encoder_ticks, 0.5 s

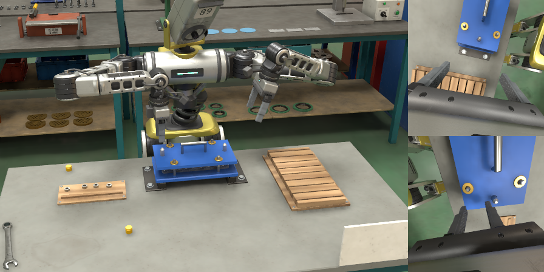R joints 100 41 -88 138 101 -90 0, 271 -116 143, 0 0 -100, 99 11 0, 40. L joints 84 67 -54 128 115 -98 -23, 312 203 233, 1 -31 -95, -100 -1 0, 110. Torso joints 403. Base. Camera 1961 -243 1002, -88 14 -45, 16 99 1
3180,2520,1046,3616,3194,1021,2050,40,2998,2816,1437,3504,3362,930,1781,110,403,0,0,2048

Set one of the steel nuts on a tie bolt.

3109,2761,1026,3573,3107,1011,1649,26,2999,2815,1437,3504,3362,929,1782,110,403,0,0,2048
